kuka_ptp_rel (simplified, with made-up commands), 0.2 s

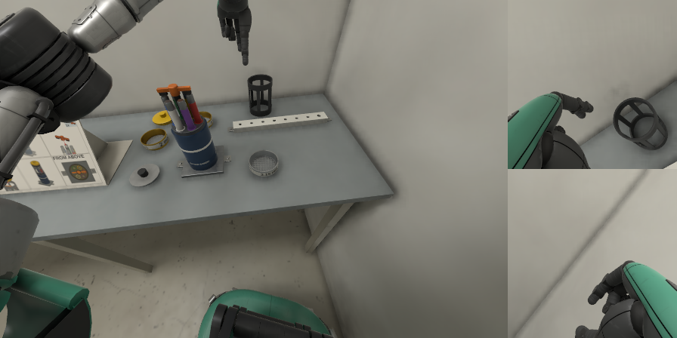R joints 146 4 -30 58 30 -111 25, 481 -95 686, 58 0 -82, 82 -1 58, 17, tips 15 24 124, 15 70 126, 6 43 74, -10 40 66, -22 39 60. L joints 113 25 -77 61 60 -86 51, 719 176 219, -2 0 -100, -95 -31 2, 96, tips 15 12 123, 24 -106 124, 7 -106 125, -10 -41 65, -22 -39 60. Torso joints 157. Base. Head 13 38. Camera 186 19 390, 60 18 -78, 22 -97 -5

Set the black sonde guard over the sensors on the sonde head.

R: PTP_REL {A1 0.03, A2 -0.03, A3 -0.01, A4 -0.06, A5 -0.01, A6 0.03, A7 -0.01}
R: GRIP(17.6)
L: PTP_REL {A1 -1.68, A2 -8.23, A3 -0.40, A4 -14.19, A5 -1.45, A6 5.60, A7 -3.94}
L: SET_ring({ring_x 0.0, ring_y 1.1, ring_z 0.2})
